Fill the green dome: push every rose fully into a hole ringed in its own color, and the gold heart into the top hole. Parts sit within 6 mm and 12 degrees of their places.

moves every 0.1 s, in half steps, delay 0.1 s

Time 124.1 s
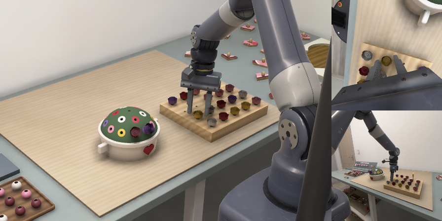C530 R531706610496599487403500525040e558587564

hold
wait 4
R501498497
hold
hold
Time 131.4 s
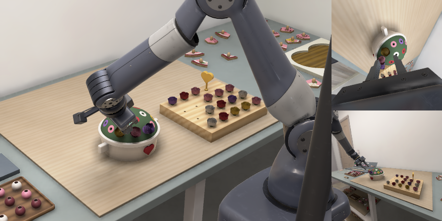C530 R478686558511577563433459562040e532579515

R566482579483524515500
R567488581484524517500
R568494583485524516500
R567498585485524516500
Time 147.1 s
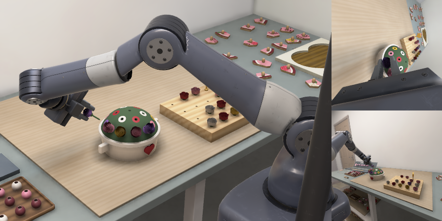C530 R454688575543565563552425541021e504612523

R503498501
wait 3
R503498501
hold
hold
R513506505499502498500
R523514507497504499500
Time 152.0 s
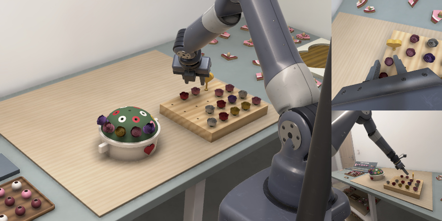C530 R530699648516580558597498476040e551590563

R503538501
R499524498501500502500
R501512497
R502502499500500500500
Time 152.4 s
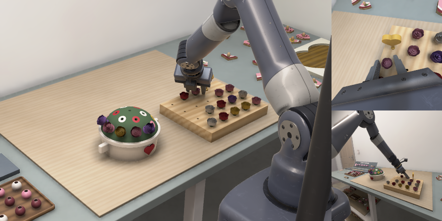C530 R531707649515580559597501474040e550594567

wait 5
R501498497
hold
hold
hold
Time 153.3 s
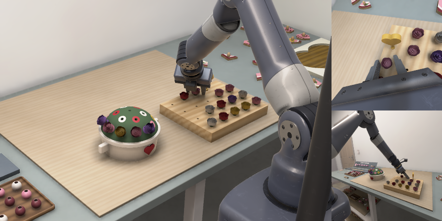C530 R531707649515580559597501474040e550594568

R502500499500500500476
hold
hold
hold
hold
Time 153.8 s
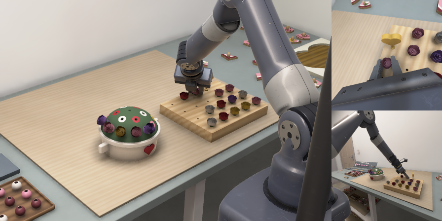C530 R531707649515580559597501474025e550595568

hold
R501490497
R501474497500500500494
R499454498499498498500
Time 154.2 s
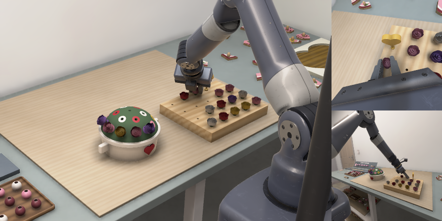C530 R531706649515580559597501474021e550594567

R497438499496494497500
R484430490492488493500
R461434474487480486500
R437446457482476482500
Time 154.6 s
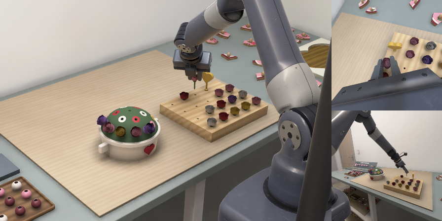C530 R528693648515581556598496481021e552588562

R422458444482474480500
R417472438482472480500
R414480437482472482500
R414488435481472483500
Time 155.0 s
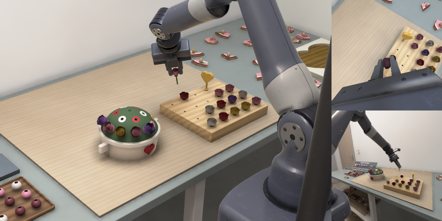C530 R511685636516586548598480503021e547585555

R413492433481474483500
R413496433482474482500
R412498431482472482500
R416500431482474482500
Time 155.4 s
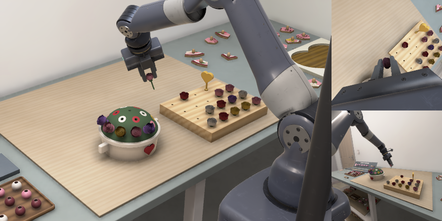C530 R491683622520590540591468526021e537588550

R416502431482474484500
R416504431482474484500
R418504430482474482500
R420506430482474482500
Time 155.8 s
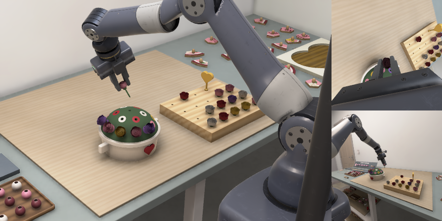C530 R472684607525592531580462548021e526595547

R426508433483474484500
R437510441483474484500
R453512452482474482500
R470512465484478485500
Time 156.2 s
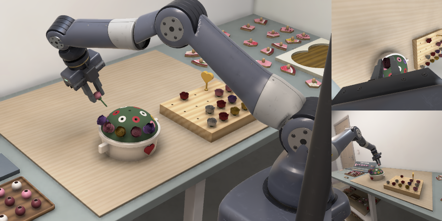C530 R457686593532591525563460567021e513608543

R488510479489484490500
R500506491495492494500
R504502498499496498500
hold
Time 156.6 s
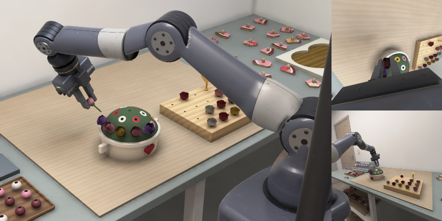C530 R454689589536591522552461576021e508616542

hold
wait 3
R504498500
hold
hold
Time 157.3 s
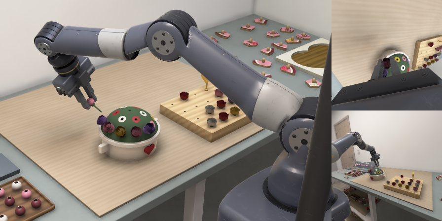C530 R454689589535591523552461576021e508616542

R503498501
hold
R504500500
R514506498
R522512496498502501500
R524512495
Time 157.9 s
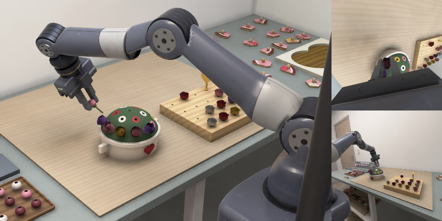C530 R455690589535591523552461576021e509615542

R520512495
R519512493
R522514494
R522514496
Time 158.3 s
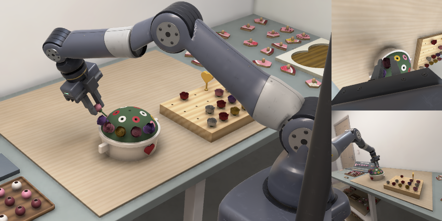C530 R459693588535591522553461576021e511611542

R522514496
R520512495
R515508495
R508504498
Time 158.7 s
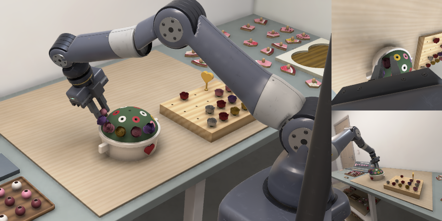C530 R463696587535591522553461576021e513608541

R506502499499500498500
hold
hold
R504500500500500500510
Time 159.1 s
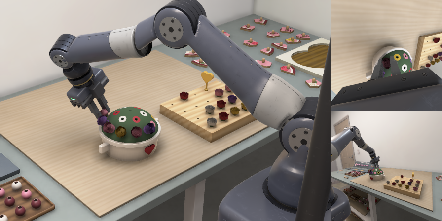C530 R463696587536591522553461576021e513608541

R503498501
hold
R500496500
R492488502
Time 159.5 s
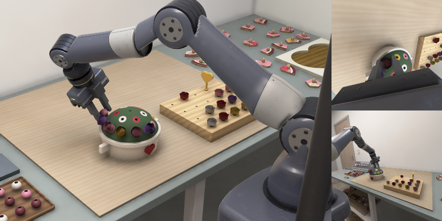C530 R463696587536591522553461576031e513608541

R480478505
R472466511499494507500
R476460516497486512509
R507456523495482518500
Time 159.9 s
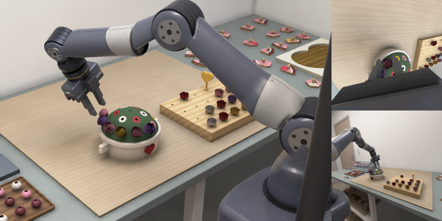C530 R459692588534591522552462577031e512609541

R542464529492478521500
R575468533493476523500
R594480531495476522500
R601488532495476522500
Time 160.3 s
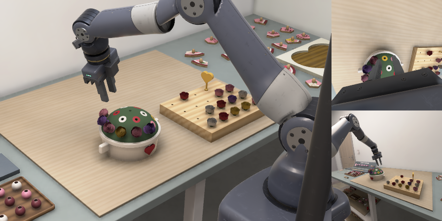C530 R468684595514596522542474587036e524594542

R605494530493476523500
R604498528492478521500
R603502526494478520500
R602506524494476520500
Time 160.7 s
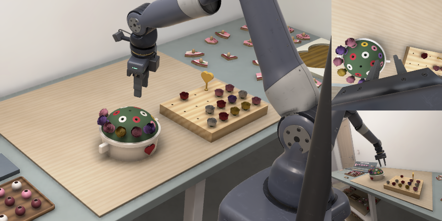C530 R488683601496598519532483593040e544579542

R605508525494476520500
R603510526494476520500
R600512523494476520500
R602516523494476520500
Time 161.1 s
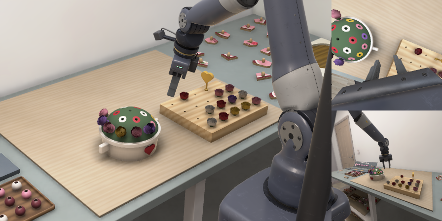C530 R513685607476596512515491598040e560573544

R602520524495476522500
R600522523494476520500
R599524522494476520500
R599530522494474520500
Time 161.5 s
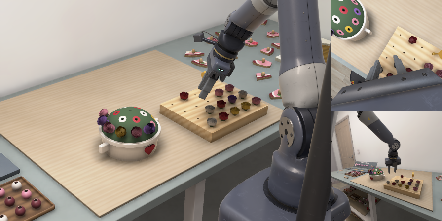C530 R532689611462592504501496600040e572574551

R594534520494474520500
R581536517495476522500
R564538514494478520500
R539544508495484513500
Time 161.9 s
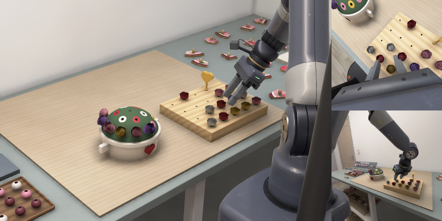C530 R555697616446583490481499598040e584582564

R517546503497490508500
R504538498
R501526497
R499512498
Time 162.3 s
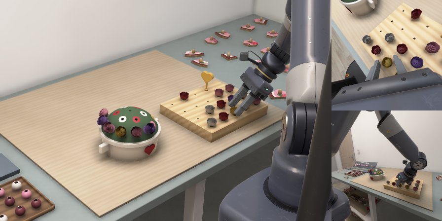C530 R558706616442580485475500597040e589591573

hold
hold
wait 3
R498500496
hold
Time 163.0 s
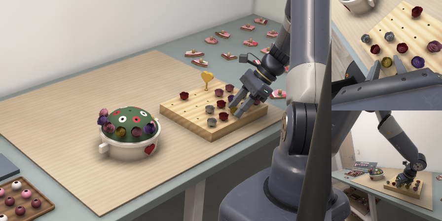C530 R558707616442580485475500597040e589592574

hold
hold
R500500500500500500476
hold
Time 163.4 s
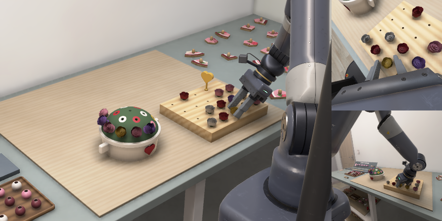C530 R558707616442580485475500597039e589592574

hold
R501498497
hold
hold
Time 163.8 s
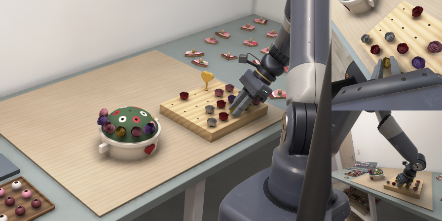C530 R558707616442580485475500597021e589592574

R500492500
R500478500
R499460498
R496444497499502498500
